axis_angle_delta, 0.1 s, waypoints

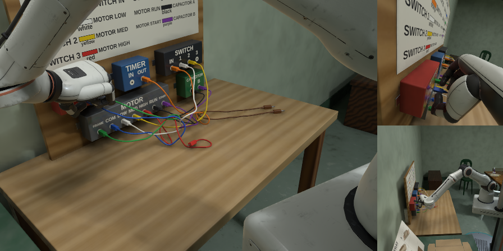R 730 278 159, 54 -18 -82, 27 -89 37, 10, tips 24 44 155, 25 90 157, 9 61 105, -14 57 93, -30 55 84. Base. Camera -73 384 497, 79 -38 -48, -45 -89 -4

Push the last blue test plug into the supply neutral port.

position: 0.0 0.0 -0.2; rotation: 0.59 -0.64 0.49 0.2; gripper: 1.1; thumb: -0.1 0.0 0.0; index: 0.0 0.1 0.0; middle: 0.0 0.0 0.0; ring: 0.0 0.0 0.0; little: 0.0 0.0 0.0
base: 0.0 0.0 0.0
